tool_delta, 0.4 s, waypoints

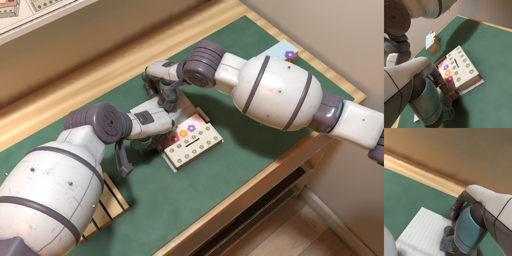R -115 766 582, -21 97 -10, -60 -5 80, 8, tips 25 40 132, 26 82 136, 8 54 91. L -109 756 440, -5 99 15, -78 5 -63, 0, tips 24 -43 132, 27 -68 135, 9 -55 79. Base. Camera 1579, -2 84 54, 100 2 0

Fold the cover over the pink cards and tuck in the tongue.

R500493502503500501501t499497501i501496498m500500502 L501500506499500500501t502488494i502512494m500500501 B500500500
